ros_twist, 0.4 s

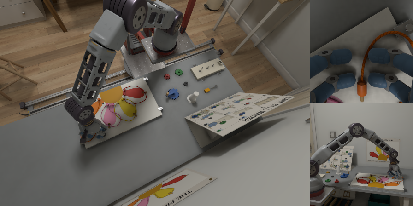R 703 -598 26, 23 -12 -97, -48 -88 0, 19, tips 18 -18 130, 18 16 130, -18 16 130, -18 -16 130. Base. Camera 891 -418 790, -27 22 -94, 42 90 9

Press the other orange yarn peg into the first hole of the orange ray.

twist: {linear: {x: 0.000, y: 0.000, z: -0.008}, angular: {x: 0.00, y: 0.00, z: 0.00}}
gripper: {position: 0.018}
thumb: {thumb_x: 0.000, thumb_y: 0.000, thumb_z: 0.000}
index: {index_x: 0.000, index_y: 0.007, index_z: 0.003}
middle: {middle_x: 0.000, middle_y: 0.009, middle_z: 0.002}
ring: {ring_x: 0.000, ring_y: -0.009, ring_z: 0.002}
cmd_vel: {linear: {x: 0.000, y: 0.000}, angular: {z: 0.000}}
